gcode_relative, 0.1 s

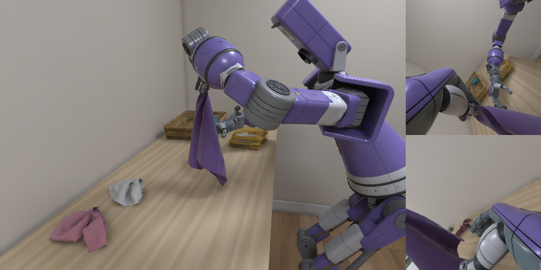R 524 -64 965, -17 97 -17, 99 17 0, 56, tips 15 11 125, 21 82 126, 4 82 126, -12 82 122. L 518 119 1192, 31 -29 -91, 18 95 -24, 0, tips 13 -46 125, 20 -54 126, 3 -50 125, -13 -47 122. Base. Camera 264 1041 1333, 26 -92 -30, -96 -27 -3

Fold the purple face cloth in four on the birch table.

T1 G91 G1 X0.0 Y0.0 Z0.0 A0.0 B0.0 C0.0 S55.0
